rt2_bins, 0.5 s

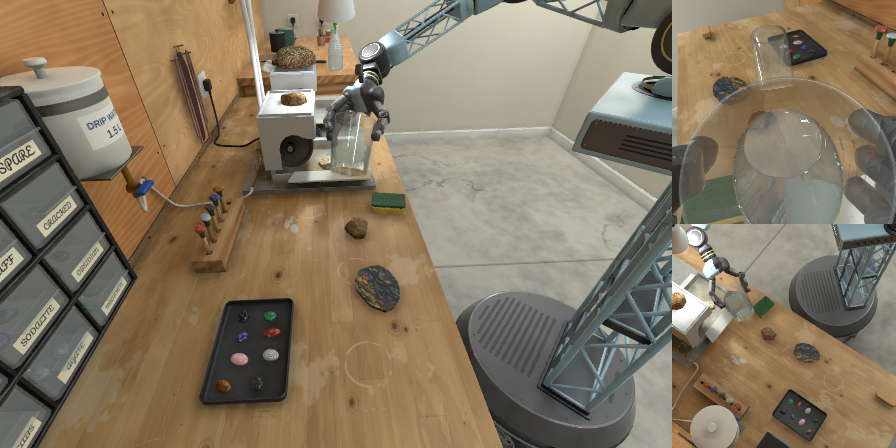R 648 335 175, -39 80 -45, 92 37 -12, 106, tips 0 -63 176, 30 57 178, 0 66 178, -30 62 178. Camera 111 973 530, 54 -56 -63, -73 -68 -2

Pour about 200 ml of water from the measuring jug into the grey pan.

0 141 109 121 158 143 158 102 128 128 128 128 128 128 128 128 128 128 128 128
